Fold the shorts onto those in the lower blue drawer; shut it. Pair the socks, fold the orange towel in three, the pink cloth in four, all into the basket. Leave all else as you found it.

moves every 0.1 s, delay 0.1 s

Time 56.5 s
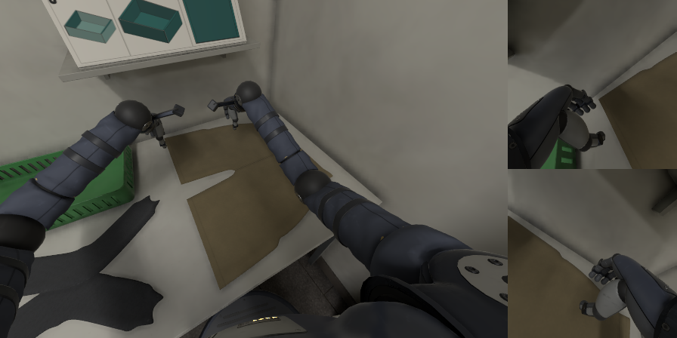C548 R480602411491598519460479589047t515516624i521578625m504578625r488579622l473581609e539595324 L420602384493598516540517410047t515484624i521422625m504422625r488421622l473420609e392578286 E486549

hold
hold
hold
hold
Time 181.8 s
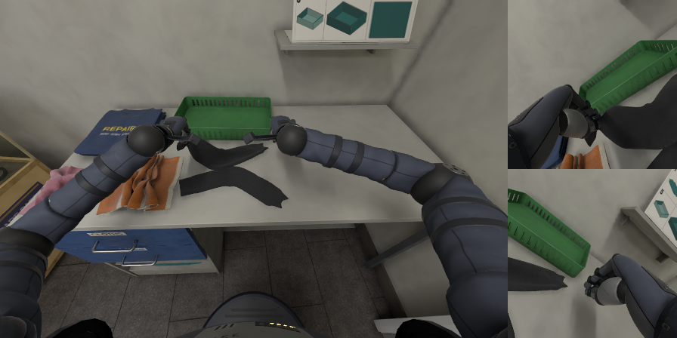C549 R518602382500593536499464593000t515541624i522554627m504553625r487554622l472556610e593574311 L444600380501592540499540408000t514464626i522449626m503449626r488453621l473451609e386590286 E500549

R481512512491498500500t500472500i499522499m500522500r500522500l500524500e480495511
R479515515490497500500i499521498m500520499r500520499l501515499
R479518516489497499500i499509497r500512499l502509499
R481519516490497499500i499506498l501506499
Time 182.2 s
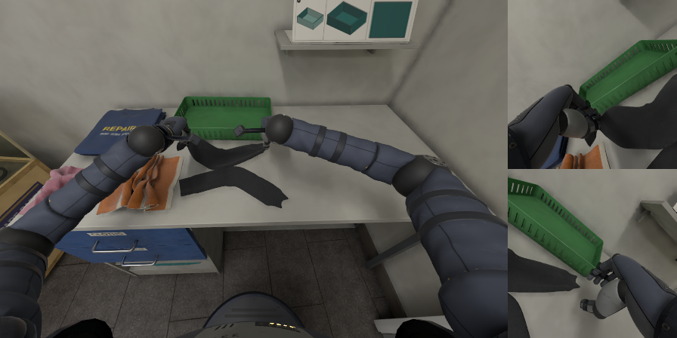C549 R510609388500598521495479598049t515514624i521578626m504578625r487579622l472579610e583573316 L444600380501592540499540408000t514464626i522449626m503449626r488453621l473451609e387590286 E500549

R482521516491497500500m500502500
R484523516492498500500l500502499
R487524516493499500500
R490524515495499500500
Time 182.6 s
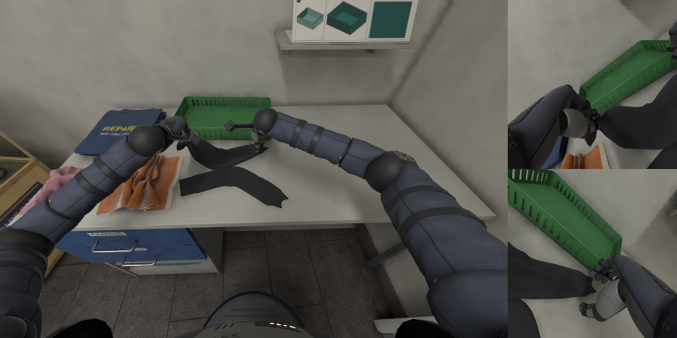C549 R503618394500600509492491599052t515513624i521580625m504580625r487580622l472583609e570574319 L444600380501592540499540408000t514464626i522449626m503449626r488453621l473451609e387590286 E500549

R492523513496499500500
R494519509497499500500
R496513507
R499506504500500499500
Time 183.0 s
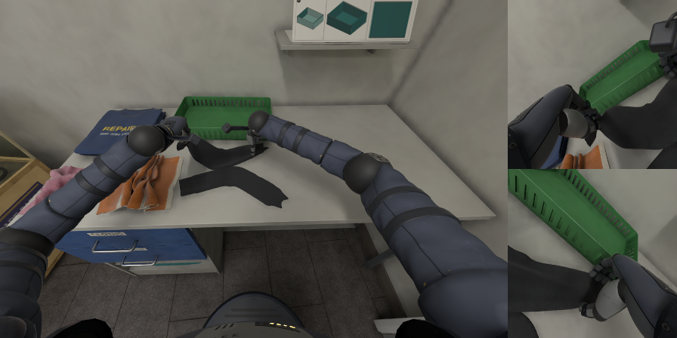C549 R500627399500600502491498600052t515513624i521580625m504580625r487580622l472583609e562576319 L444600380501592540499540408000t514464626i522449626m503449626r488453621l473451609e387590286 E500549

hold
R501500500500500500500
hold
hold
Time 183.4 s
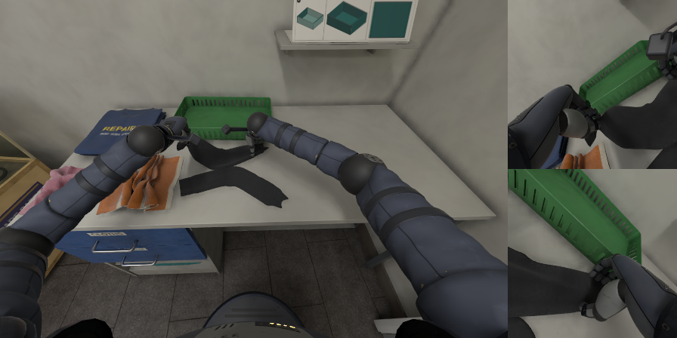C549 R500628400500600502491498600052t515513624i521580625m504580625r487580622l472583609e562576319 L444600380501592540499540408000t514464626i522449626m503449626r488453621l473451609e387590286 E500549

hold
hold
R500502500
R500504500
R500505500
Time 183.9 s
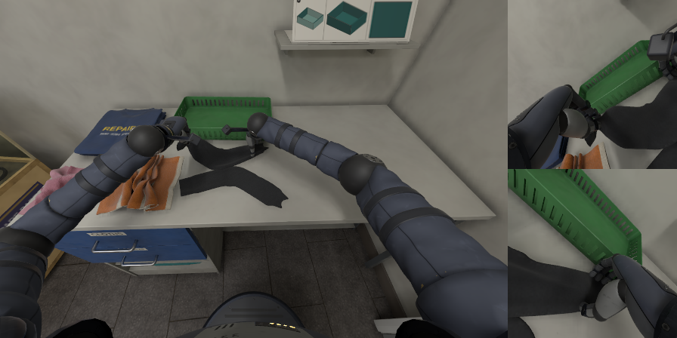C549 R500629400500600502491498600052t515513624i521580625m504580625r487580622l472583609e561577319 L444600380501592540499540408000t514464626i522449626m503449626r488453621l473451609e387590286 E500549

R500504500
R500504499
R500504499
R500505500
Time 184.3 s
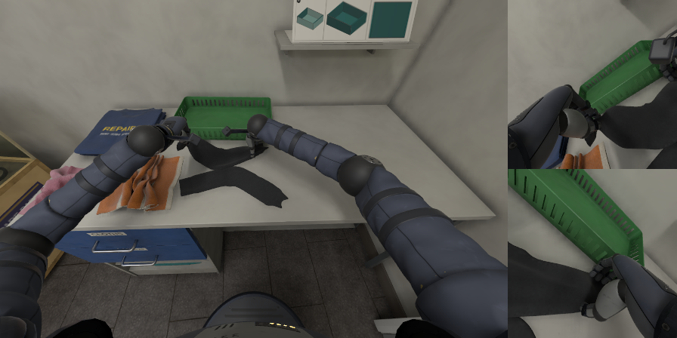C548 R500630400500600502491498600052t514513624i521580625m504580625r487580622l472583609e561577319 L444600380501592540499540408000t514464626i522449626m503449626r488453621l473451609e387590286 E500549

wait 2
Rt501500501
hold
Rt502500501
hold
Rt502500500
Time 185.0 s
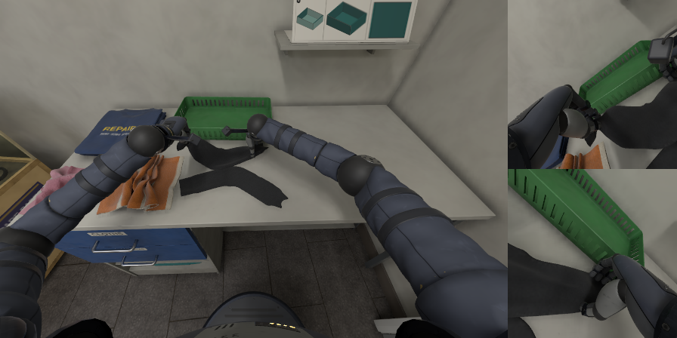C548 R500630400500600502491498600052t514513624i521580625m504580625r487580622l472583609e561577319 L444600380501592540499540408000t514464626i522449626m503449626r488453621l473451609e387590286 E500549

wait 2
Rt501505500i500495500m500495500r500495500l500495500 L500500501
hold
R500504500i500495500m500495500r500495500l500495500
Rt501505500i500495500m500495500r500495500l500495500
Rm500495500r500495500l500495500
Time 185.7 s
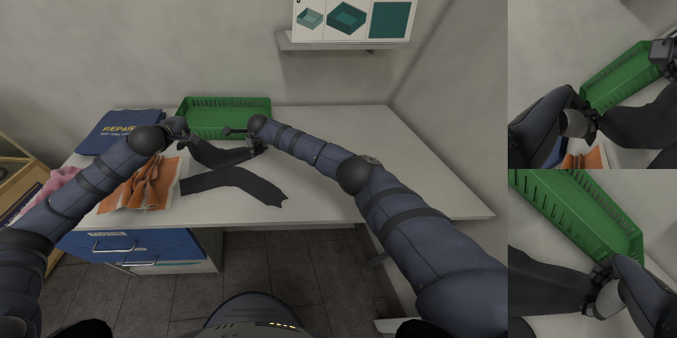C548 R500630400500600502491498600044t514515625i520574625m504574625r487574622l472576609e561577319 L444600381501592540499540408000t514464626i522449626m503449626r488453621l473451609e387590286 E500549

Rt501505500i501496500m500495500r500495500l500495500
Rt501506500i501496500m500495500r500495500l500495500
Ri500496500m500495500r500495500l500495500
R501505500t501506500i500496500m500495500r500495500l500495500
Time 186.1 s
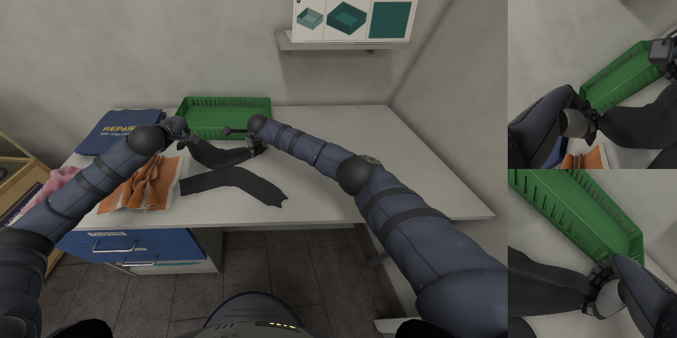C548 R499630400500600502491498600035t515518625i521569625m504567625r487567622l472569609e561577319 L444600381501592540499540408000t514464626i522449626m503449626r488453621l473451609e387590286 E500549

Rt500506500i500496500m500495500r500495500l500495500
R501504500t500507500i500496500m500495500r500495500l500495500
Rt500507500i500496500m500495500r500495500l500495500
R501505501t501507500i500496500m500495500r500495500l501495500
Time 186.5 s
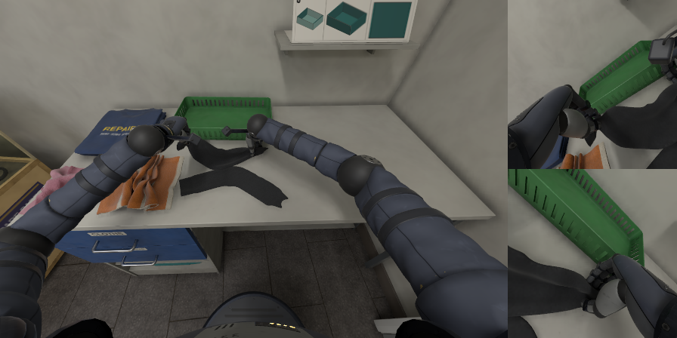C548 R499630400500600502490498600026t514522625i521564625m504562625r487562622l472564609e561577319 L444600381501592540499540408000t514464626i522449626m503449626r488453621l473451609e387590286 E500549

Rt501508499i500495500m500495500r500495500l501495500
Rt501508499i500495500m500495500r500495500l500495500
Rt500507500i500495500m500495500r500495500l500495500
Rt500506500i500495500m500495500r500495500l500495500
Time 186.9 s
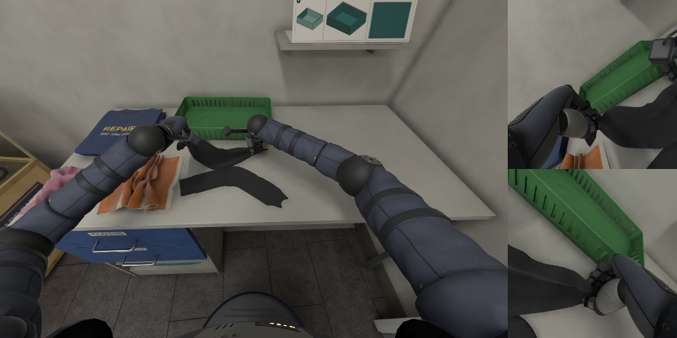C548 R500630400500600502490498600012t515529624i521558625m504555625r487555622l472556609e561577319 L444600381501592540499540408000t514464626i522449626m503449626r488453621l473451609e387590286 E500549

Rt500506500i500495500m500495500r500494500l500495500
Rt500507500i500495500m500495500r500494500l500495500
Rt500507500i500494500m500495500l500496500
Rt501508500i500494499m500496500
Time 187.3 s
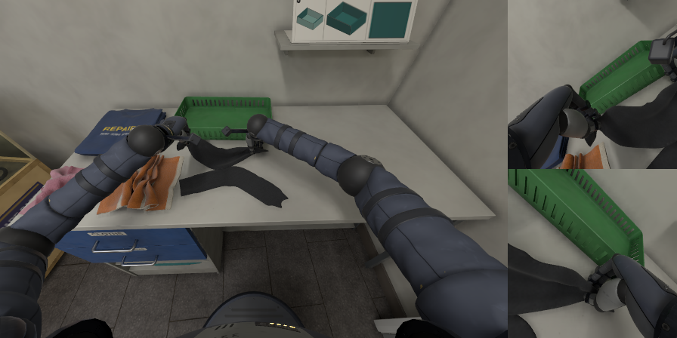C548 R499630400500600502490498600002t514534625i521552626m504550626r487548622l472550609e561577319 L444600381501592540499540408000t514464626i522449626m503449626r488453621l473451609e387590286 E500549

R501505500t501505499i500497499m500498499
R501505500t502521493i499490496m501494497
Rt504535484i498483492m501489494
R501504500t506543477i497477489m501486493
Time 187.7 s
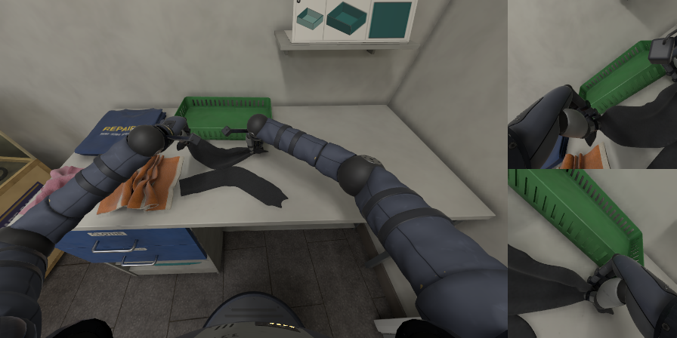C548 R499630400500600502490498600000t515536625i522551626m504549626r487547622l472549609e561577319 L444600381501592540499540408000t514464626i522449626m503449626r488453621l473451609e387590286 E500549

hold
R501504500m503488493
hold
Rm501487493
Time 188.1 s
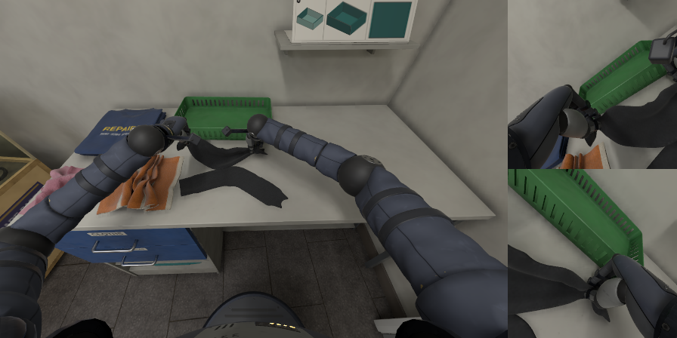C548 R499630400500600503491497600000t515537625i521551626m504548626r487547622l472549609e561577319 L444600381501592540499540408000t514464626i522449626m503449626r488453621l473451609e387590286 E500549

R501505500
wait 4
R501506500
hold
hold
R501505500
hold
R501506500
hold
hold
R501498499501500500500
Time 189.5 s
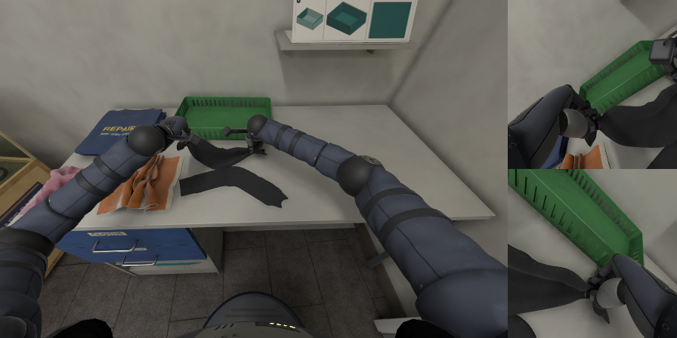C548 R499630400500600503490497600000t515537625i521551626m503548626r487547622l472549609e561577319 L444600381501592540499540408000t514464626i522449626m503449626r488453621l473451609e387590286 E500549

R503494497502501500500
R504487496503501501500
R504480493504501501500
R505476492505501501500t506542477i497476488
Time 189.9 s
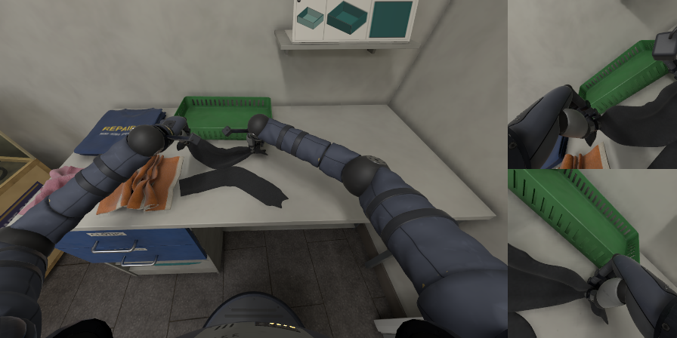C549 R501626398500600506491494599000t515538625i521551626m503548626r487547622l472549609e566577318 L444600380501592540499540408000t514464626i522449626m503449626r488453621l473451609e387590286 E500549

R505475491506501501500
R507475490507501501500
R507475489507501501500
R508476489507501500500e518493498
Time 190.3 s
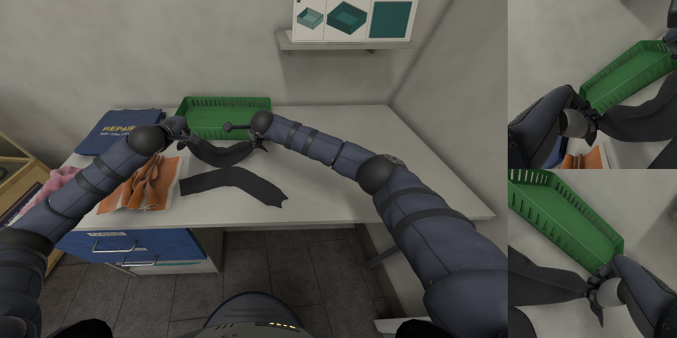C549 R503615394498599516493484598000t515538625i522551626m503548626r487547622l472549609e575575317 L444600380501592540499540408000t514464626i522449626m503449626r488453621l473451609e387590286 E500549

R508477488508502500500e517492498
R509479485508502501500
R510482483509502501500
R510486482509503500500
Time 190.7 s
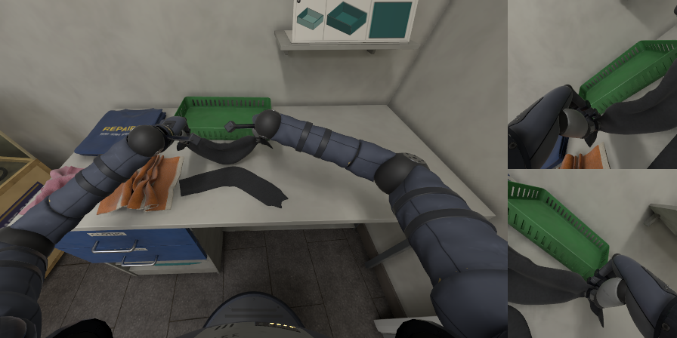C549 R507605389498596529496471596000t515538625i522551626m503548626r487547622l472549609e583574316 L444601380501592540499540408000t514464626i522449626m503449626r488453621l473451609e387590286 E500549

R509491481507504500500
R507494483506503500500
R505497487504502500500
R503499493502502500500
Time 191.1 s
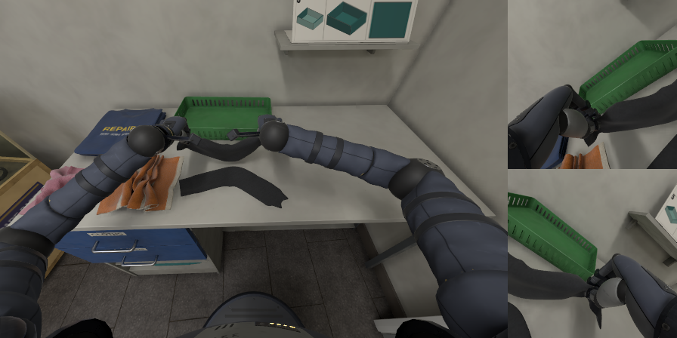C549 R511600381500592540501460592000t515538625i522551626m503548626r487547622l472549609e587576313 L444601380501592540499540408000t514464626i522449626m503449626r488453621l473451609e387590286 E500549

hold
hold
hold
hold
R500500500
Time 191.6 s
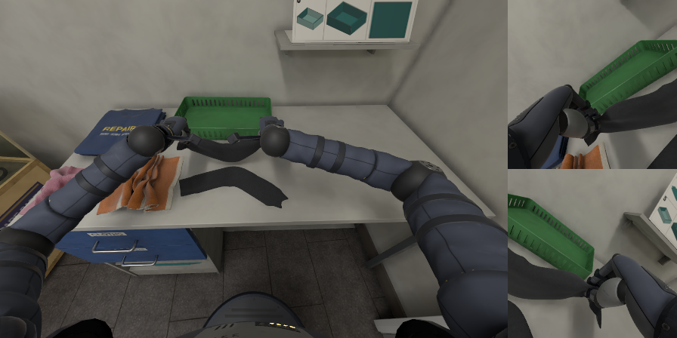C549 R511600381500591540502460591000t515538625i522551626m503548626r487547622l472549609e587576313 L444601380501592540499540408000t514464626i522449626m503449626r488453621l473451609e387590286 E500549

hold
R500502502 L500502502501501500500
R499505505501500499500 L500505506502501501500
R499509507503501499500 L501509511503501501500
R499513508504501500500 L502512515505501500500
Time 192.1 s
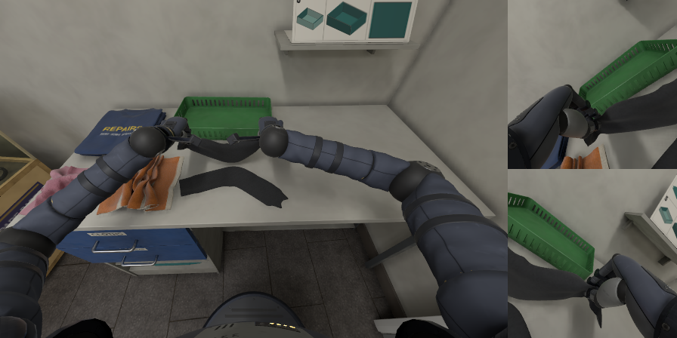C549 R511603383501590543502457590000t515538625i522551626m503548626r487547622l472549609e586577313 L445603384501590543497543410000t514463626i522449626m503449626r488453621l473451609e388592286 E500549

R499517507506501500500e497509498 L501517514506502500500
R499521504508502500500e496512497 L501521511508503500500
R499521496508502500500e498514495 L501521501508503499500
R500517484506502500500 L500517489507502499500
